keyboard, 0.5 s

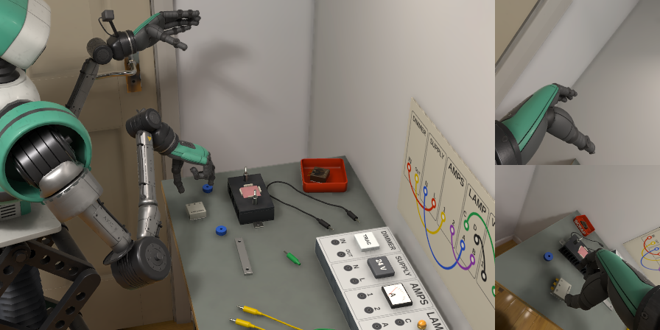R -125 1160 1588, 8 99 -10, 94 -4 35, 38, tips 15 10 125, 15 83 125, 6 44 74, -10 41 66, -22 39 59. L -145 879 1840, 98 8 -20, -21 27 -94, 96, tips 15 12 123, 21 -106 124, 4 -106 125, -13 -107 122, -28 -104 102. Camera 1242, 0 57 82, 100 0 0

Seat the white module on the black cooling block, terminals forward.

R> a5 f17 s2 k3 e3 j1
